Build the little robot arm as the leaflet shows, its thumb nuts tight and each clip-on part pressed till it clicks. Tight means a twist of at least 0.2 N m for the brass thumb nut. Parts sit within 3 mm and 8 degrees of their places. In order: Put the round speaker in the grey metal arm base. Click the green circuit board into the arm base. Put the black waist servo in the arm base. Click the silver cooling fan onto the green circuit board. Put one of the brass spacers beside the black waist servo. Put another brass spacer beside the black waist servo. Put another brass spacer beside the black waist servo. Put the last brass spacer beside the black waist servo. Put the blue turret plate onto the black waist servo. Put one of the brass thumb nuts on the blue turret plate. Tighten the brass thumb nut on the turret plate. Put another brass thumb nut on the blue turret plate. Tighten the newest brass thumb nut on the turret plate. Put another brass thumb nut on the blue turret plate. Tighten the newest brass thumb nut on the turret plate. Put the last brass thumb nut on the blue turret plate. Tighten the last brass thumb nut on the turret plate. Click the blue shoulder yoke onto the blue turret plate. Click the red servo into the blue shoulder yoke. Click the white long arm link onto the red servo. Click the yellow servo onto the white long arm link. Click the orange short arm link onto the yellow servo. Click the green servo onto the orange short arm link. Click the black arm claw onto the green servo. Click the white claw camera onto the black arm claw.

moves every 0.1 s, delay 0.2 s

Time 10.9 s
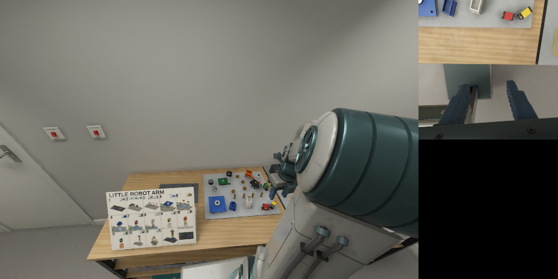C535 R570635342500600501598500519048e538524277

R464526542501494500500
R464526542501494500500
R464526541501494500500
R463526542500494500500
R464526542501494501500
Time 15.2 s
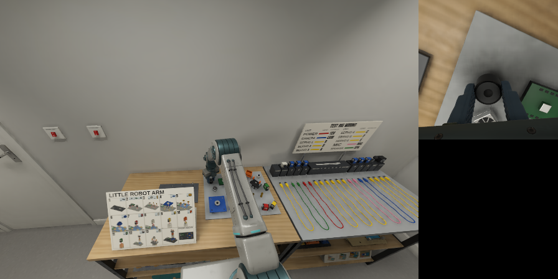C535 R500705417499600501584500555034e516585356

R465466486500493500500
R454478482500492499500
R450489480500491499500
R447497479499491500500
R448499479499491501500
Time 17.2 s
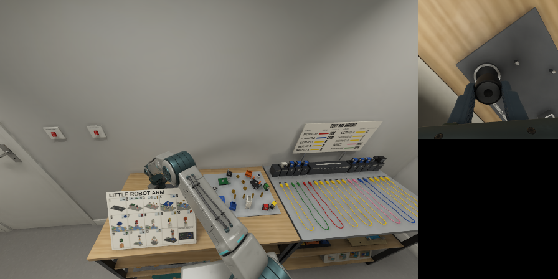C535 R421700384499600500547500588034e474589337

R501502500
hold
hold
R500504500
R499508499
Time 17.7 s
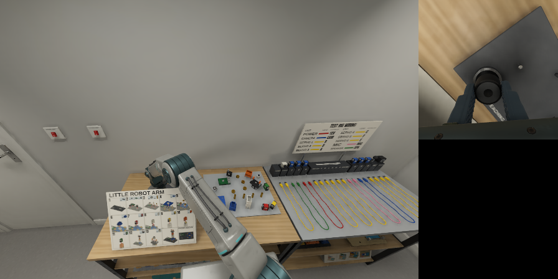C535 R421703384499600501547500588034e473591337

R499510499
R500508500
R501506501
R500506501
R500504500
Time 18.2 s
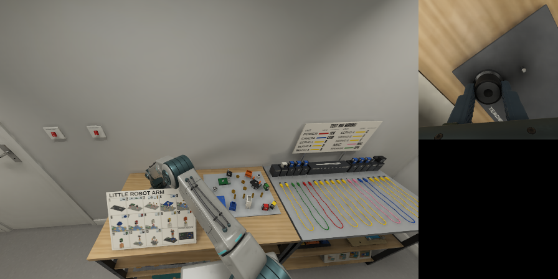C535 R421707384499600501547500588034e473594338

hold
hold
R500501500500500500510
R500501500500500500509
hold
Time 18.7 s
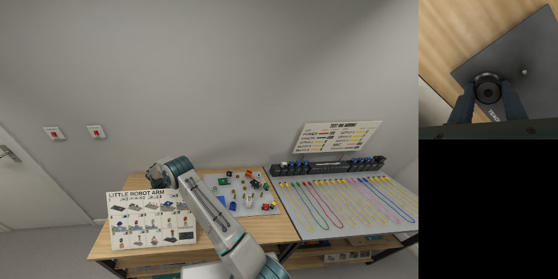C535 R420708384499600501547500588034e472595338

hold
R500494499
R500485500
R504473501500499500500
R511463504500498500500
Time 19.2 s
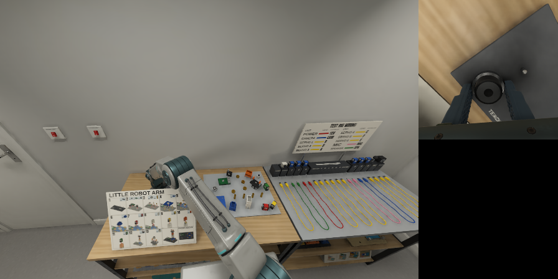C535 R421707384499600501547500588043e473594338

R523461508500496500526
R537469512500494500500
R549481516499492500500
R555491518499491500500
R557496518500490500500
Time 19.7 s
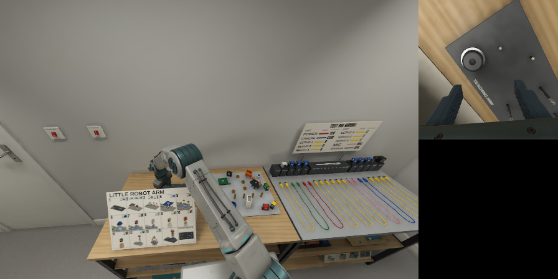C535 R432691388499600501541499591069e480580338

R557499518500490500500
R556499518500490500500
R556499519499490499500
R556498518500491499500
R557499518500491500500
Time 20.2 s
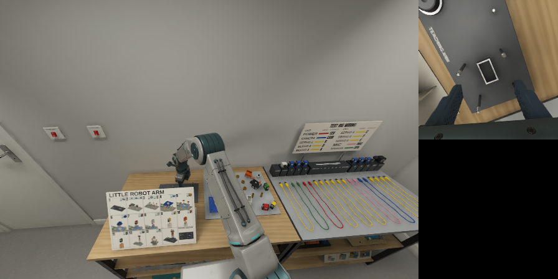C535 R460689398499600501525500597069e498573344

R557499518500491500500
R557499519500490500500
R556498519500490500500
R556499518500490500500e533502506
R556499518500491500500
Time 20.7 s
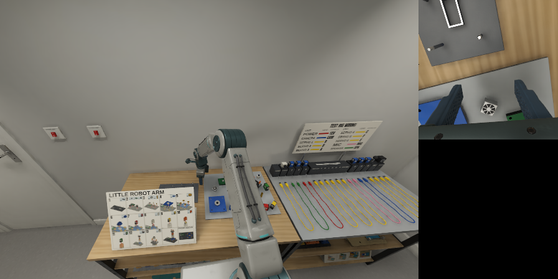C535 R488689408499600501508499600069e517571349

R556499518500491500500
R552501518500491500500
R547507515500492499500
R533514511500494499500
R519521507500497500500
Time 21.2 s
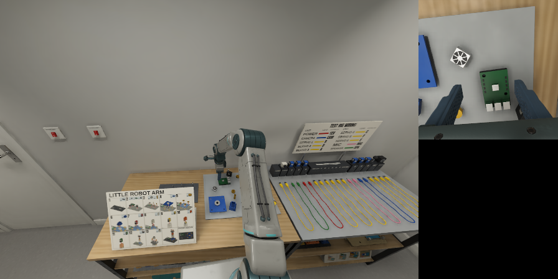C535 R516689417499600501492499600069e534573352

R508521503
R502516501
R500509500
hold
hold
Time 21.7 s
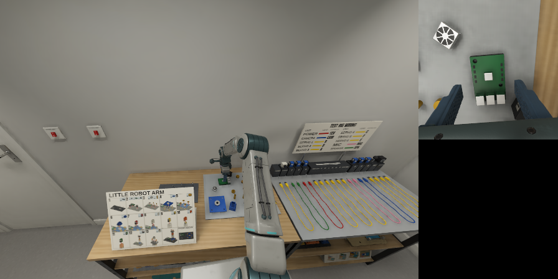C535 R523697420499600500488499599069e540580355

hold
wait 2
R500509500
R500519500
R500527500
R500526500
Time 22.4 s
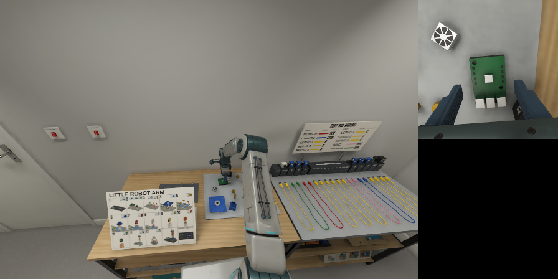C535 R523700420499600501488499599069e540581356

R500520500
R500513500
R500506500
hold
hold
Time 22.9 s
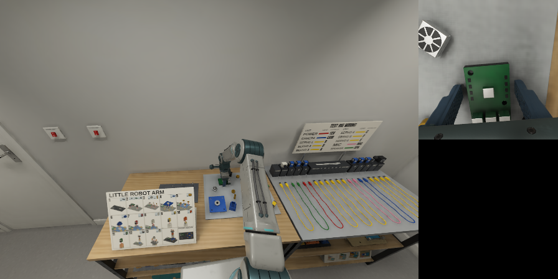C535 R523710420499600500488500599069e539589359

R500500500500500500460
R500500500500500500460
R500500500500500500460
R500500500500500500490
R500500500500500500490
R500500500500500500490
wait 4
R500491500
R499480500500501500500
R495467499500505500500
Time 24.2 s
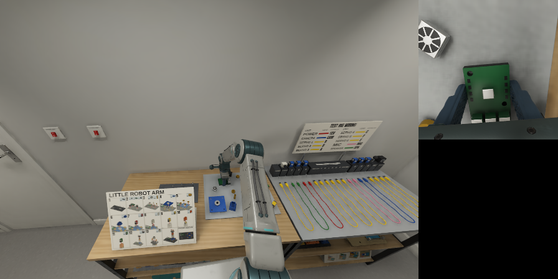C535 R523710420499600501488499599056e539590359

R487461497500512500500
R474462496500525499500
R462470494500537499500
R454483493500544499500
R452493492500546500500
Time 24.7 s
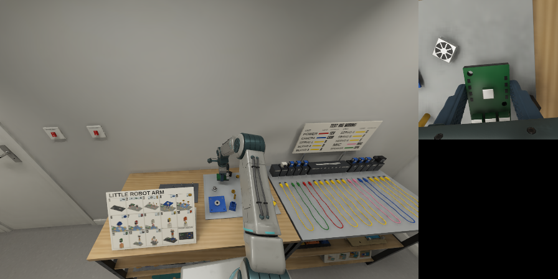C535 R518695419500600501506499600056e535578355

R452498491500547500500
R452499492500547500500
R451499492500547499500
R451499492500547500500
R451498492500547500500
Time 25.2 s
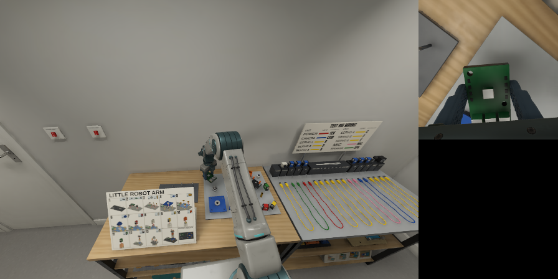C535 R494691415500600501576499565056e513575351

R452498492500547500500
R452499492500547500500
R452499492501547500500
R452499492501547500500
R451499492501547500500
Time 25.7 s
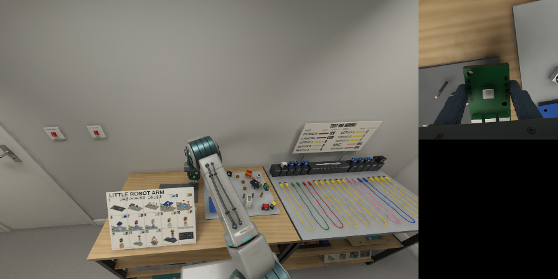C535 R469690410500600499599500489056e493578345

R451499492500547500500
R452499492501547500500
R453502492501547500500
R454508493501545500500
R462518495500537500500
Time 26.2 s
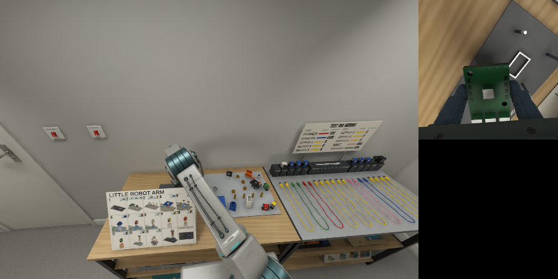C535 R445690406500600500559500419056e475586336

R473528496500527500500
R485531498501516501500
R493527499501508501500
R498518500
R500511500
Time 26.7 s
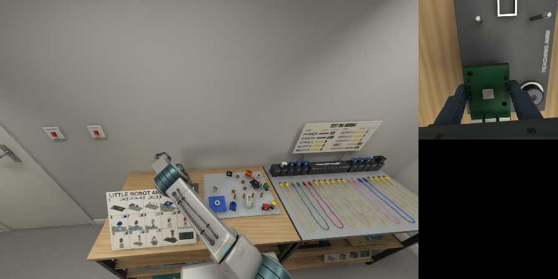C535 R428700403500600500506500400056e466602333

R501505500
hold
hold
hold
hold
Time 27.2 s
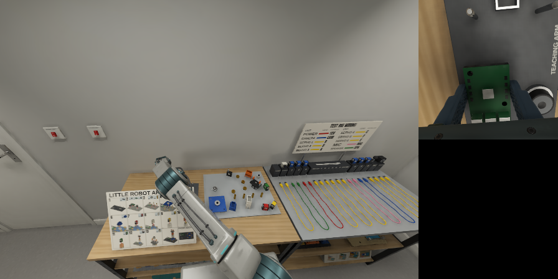C535 R427706402499600500504500400056e466606334

R498503500
R497507499
R498509499
R500508499
R500507500
R500506500
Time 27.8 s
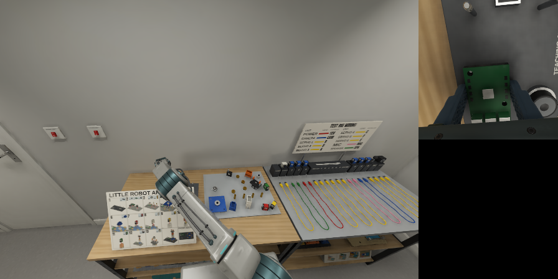C535 R427708402499600500504500400056e465608334

hold
hold
R500504500
R500506500
R500508500
R500509500
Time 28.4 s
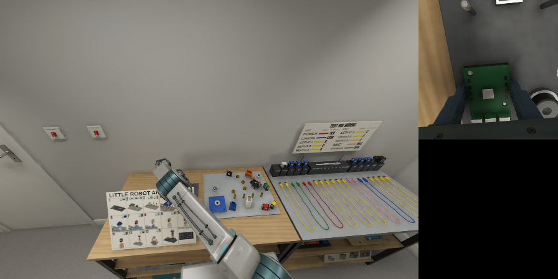C535 R426710402499600500504501400056e465610335

R500510500
R500511500
hold
hold
R500507500
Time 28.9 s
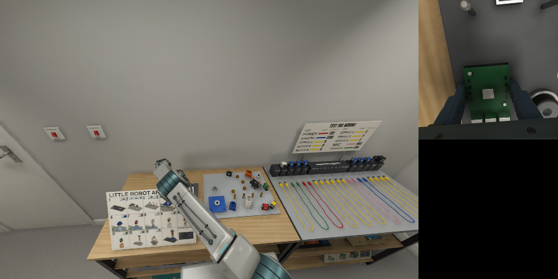C535 R426710403499600501504501400056e465610336

R500504500
R500501500
R500498500
R500496500
hold
R500495500
